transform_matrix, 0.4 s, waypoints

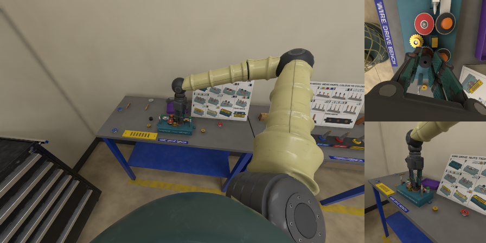R 639 -397 110, -1 0 -100, 49 -87 0, 24. Base. Head -35 45. Camera 117 -48 702, 58 -40 -71, -57 -82 0
matrix: 0.870 0.494 -0.006 0.639 0.494 -0.870 0.001 -0.397 -0.005 -0.004 -1.000 0.110; gripper: 0.024
base: 0.000 0.000 0.000
head: -0.611 0.786

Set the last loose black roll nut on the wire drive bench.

matrix: 0.911 0.412 -0.007 0.620 0.412 -0.911 0.000 -0.404 -0.007 -0.003 -1.000 0.152; gripper: 0.018
head: -0.606 0.786
